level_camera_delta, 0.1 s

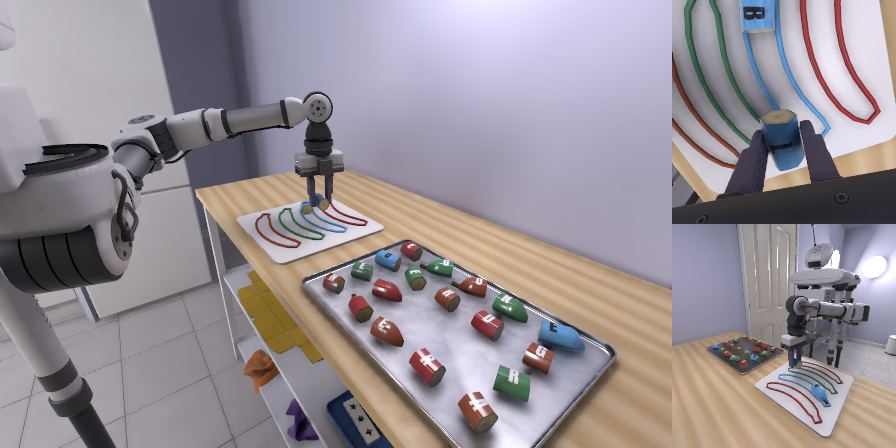R -44 294 756, 0 100 0, 91 1 42, 32. Base. Camera 379, -1 43 90, 100 2 0

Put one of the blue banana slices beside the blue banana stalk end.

R481507538501497500499 B500500500
